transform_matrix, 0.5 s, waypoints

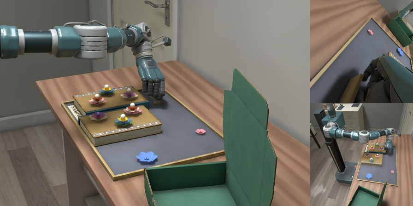R 644 -66 847, -6 -1 -100, 6 -100 0, 10, tips 18 29 107, 18 65 108, 6 43 74, -10 40 66, -21 39 60. Base. Camera 11 -1523 1530, 37 84 -40, 92 -40 -1
matrix: 0.997 0.060 -0.057 0.644 0.060 -0.998 -0.006 -0.066 -0.057 0.003 -0.998 0.847; gripper: 0.010; thumb: 0.018 0.029 0.107; index: 0.018 0.065 0.108; middle: 0.006 0.043 0.074; ring: -0.010 0.040 0.066; little: -0.021 0.039 0.060
base: 0.000 0.000 0.000

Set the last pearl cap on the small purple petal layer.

matrix: 0.997 0.059 -0.050 0.646 0.059 -0.998 -0.006 -0.067 -0.050 0.003 -0.999 0.824; index: 0.017 0.064 0.108; middle: 0.006 0.043 0.075
